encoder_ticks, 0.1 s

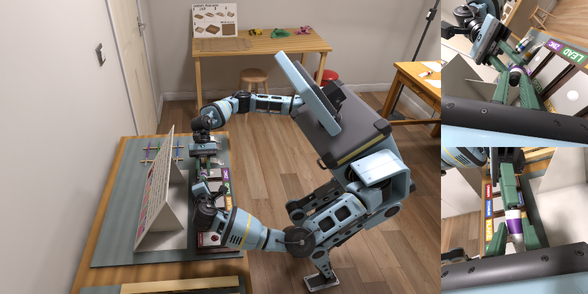R joints 126 29 -82 77 -59 55 -43, 643 -19 144, 10 78 -62, 99 -13 0, 27. L joints 105 20 -50 58 -52 75 -140, 650 30 150, -12 -97 -21, -34 24 -91, 19. Torso joints 257. Base. Camera 736 840 972, -15 -77 -63, -98 20 -1
3477,2378,1113,2926,1372,2679,1560,27,3237,2276,1484,2713,1454,2902,460,19,257,0,0,2048

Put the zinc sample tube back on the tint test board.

3476,2377,1112,2925,1374,2681,1559,26,3227,2269,1509,2716,1434,2906,318,23,257,0,0,2048
